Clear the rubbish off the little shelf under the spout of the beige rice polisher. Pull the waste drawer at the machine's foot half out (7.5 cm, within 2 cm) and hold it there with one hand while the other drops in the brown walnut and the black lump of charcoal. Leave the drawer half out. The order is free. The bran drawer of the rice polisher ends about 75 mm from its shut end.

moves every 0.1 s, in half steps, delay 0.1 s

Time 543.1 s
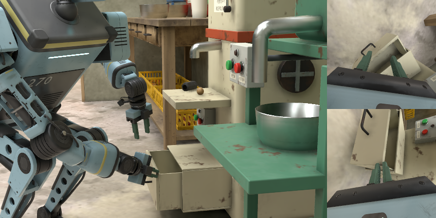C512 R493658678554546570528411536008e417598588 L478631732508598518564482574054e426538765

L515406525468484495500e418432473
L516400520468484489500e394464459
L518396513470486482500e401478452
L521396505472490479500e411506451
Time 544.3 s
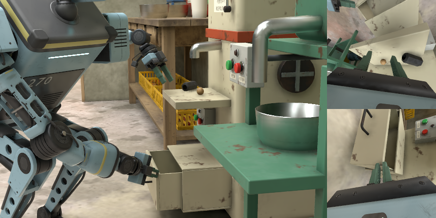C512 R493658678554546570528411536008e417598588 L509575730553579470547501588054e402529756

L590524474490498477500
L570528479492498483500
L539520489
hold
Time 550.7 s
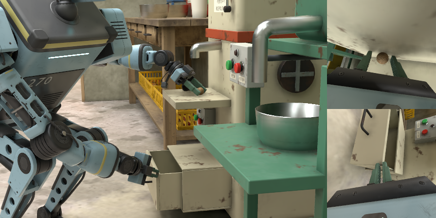C512 R493658678555546570528411536007e417598588 L540586720570561464546500589054e429549764

hold
hold
hold
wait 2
L487482507499498501490
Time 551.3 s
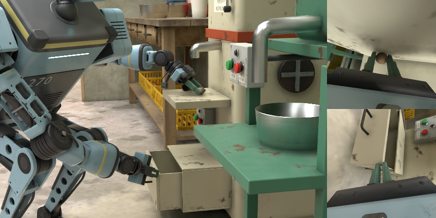C512 R493658678555546570528411536007e417598588 L541586720570561464546500589031e429549764

L471462513497496503500
L446458518495494507500
L424468521494492511500
L409480522494490517500
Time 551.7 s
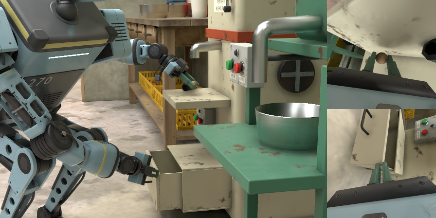C512 R493658678555546570528411536007e417598588 L532579723569563465542504590031e422546763

L400494522492490524500
L397508522492490527500
L396518520492490529500
L405532518495490532500
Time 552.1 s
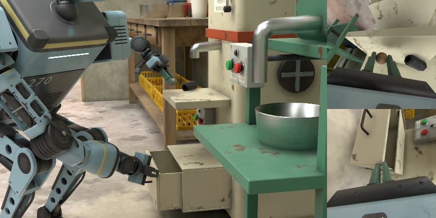C512 R493658678555546570528411536007e417598588 L507578728559574466532517593031e398537753

L419548515496488534500
L443568509499486531500
L466584504502484528500
L486598497506484524500
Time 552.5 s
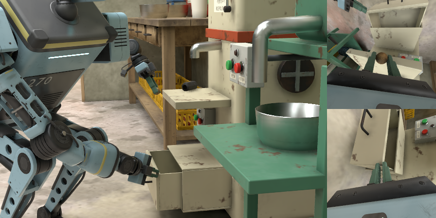C512 R493658678555546570528411536007e417598588 L494590730546584470520524595031e393532749

L497604491509484522500
L505604487511484517500
L508602488512484513500
L510602488514484512500
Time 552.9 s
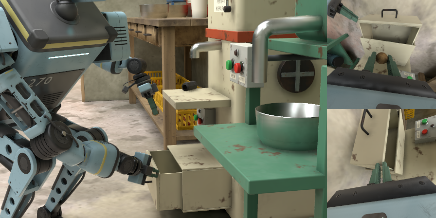C512 R493658678555546570528411536007e417598588 L494612728536591480504520598031e401539755

L512602486514484509500
L513602488514486506500
L513602491513488505500
L512602492514488503500
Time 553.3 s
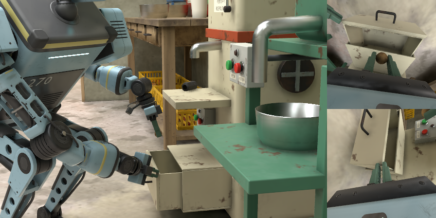C512 R493658678555546570528411536007e417598588 L496635725531595493492510599031e409557754

L510602493514488501500
L511600498511490500500
L510596502507492499500
L508580503504496499500
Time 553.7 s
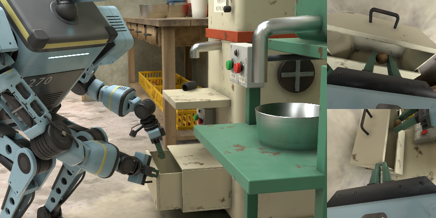C512 R493658678555546570528411536007e417598588 L499657724530595504484501599031e413575745

L507564502
L504550502
L503536500
L501518501
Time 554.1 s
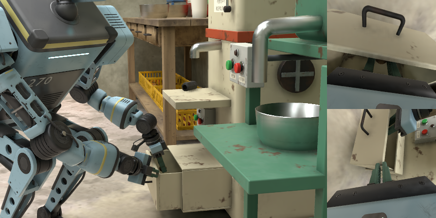C512 R493658678555546570528411536007e417598588 L500671724531595505483500599031e416583740

L501506501
hold
hold
L500500500500500500522
hold
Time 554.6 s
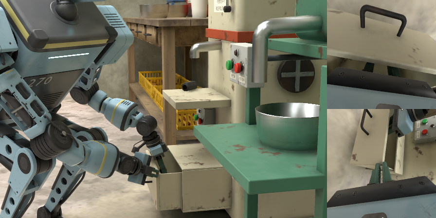C512 R493658678555546570528411536007e417598588 L500672724531595505483500599031e417584739

hold
hold
hold
hold
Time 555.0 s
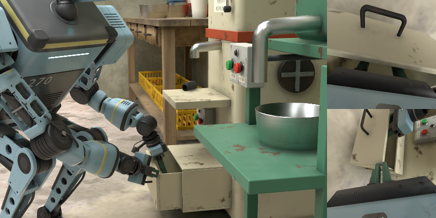C512 R493658678555546570528411536007e417598588 L500672724531595505483500599053e417584739

hold
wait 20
L496472498500500500540
L493440498499500501540
L492418500499502501540
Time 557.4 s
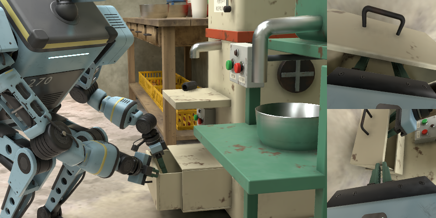C512 R493658678555545570528411536007e417598588 L499668724531595505483500599067e416583740

L491406503499506499536
L487402512497512497500
L484404523496514498500e474418543
L482406530496516498500
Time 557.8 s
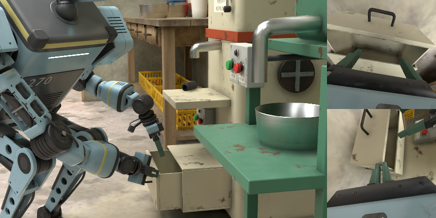C512 R493658678555546570528411536007e417598588 L497647726532595502489502599110e411571747

L482408536494516497500
L482410539496516496500
L483410543497516494500
R497512500 L486410546497516494500
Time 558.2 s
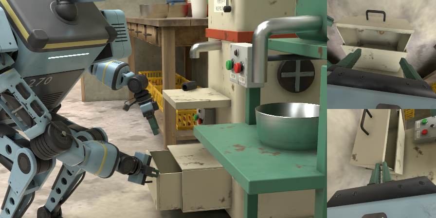C512 R493658678555545570528411536007e417598588 L493627733534594495501505600110e406549755

L488410546497516494500e479386501
L495412548499518493500e481402491
L502410550497518491500e471436481
L514410547497520491500e482462484
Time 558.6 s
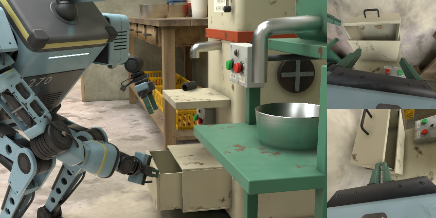C512 R493658678555545570528411536007e417598588 L490607743537592489514506599110e402525756

L527410543497522491500e490492493
L542416537497524491500e508518506
L557422532496524490500e529520519
L575438525498526489500
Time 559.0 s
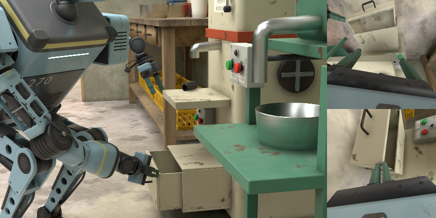C512 R493658678555546570528411536007e417598588 L497587752540589481531506595110e399521754

L587454520499526487500
L584474512500520489500
L571488505500516492500
L541498503
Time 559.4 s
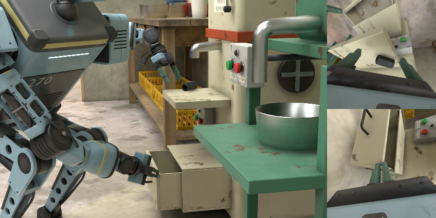C512 R493658678555546570528411536007e417598588 L516578755544585472549504587110e416526763

L513500502
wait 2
L500502500
hold
L500502500
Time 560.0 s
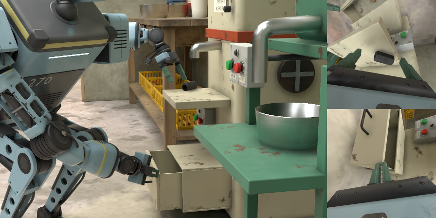C512 R493658678555545570528411536007e417598588 L517578755544585472550503587110e417526763

L500504500
hold
hold
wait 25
L520504501500508497500
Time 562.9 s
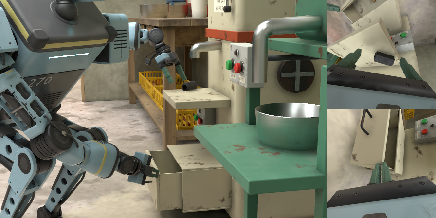C512 R493658678555545570528411536007e417598588 L517579755544585472550503587110e417526763

L540508499500514494500
L546516493499516493500
R497512500497500503496 L541522492500516494500
L533526491502514496500
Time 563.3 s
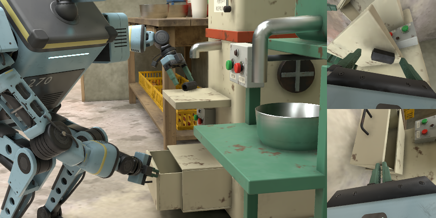C512 R493658678555545570528411536007e417598589 L526582754544583466559501580110e426531766

L522526488500508497500
L515522489
L512518492
L507510496
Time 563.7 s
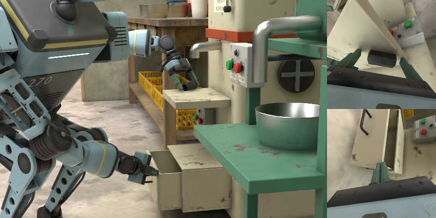C512 R493657678555545570528411535002e417598588 L530586752544583465562500578110e429533766

R497516500497500503508
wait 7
L503502500
hold
hold
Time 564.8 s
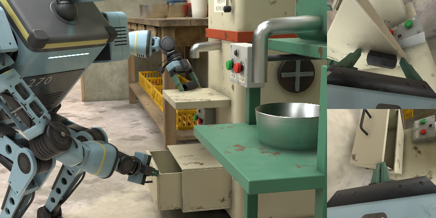C512 R493657678555544570527410535002e417598588 L530587752544583465562500578110e430534767

L500502500500502500500
L500502500500502500460e503494500
L501502499500500500460
L501502499500500500463
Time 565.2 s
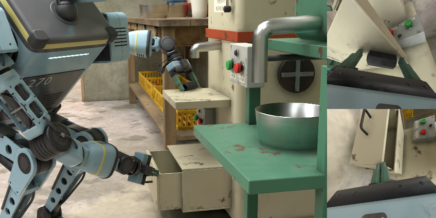C512 R493657678555544570527410535002e416599588 L530587752544583465563500578095e430533767

hold
hold
L501502501
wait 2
L500502500501500501490
hold
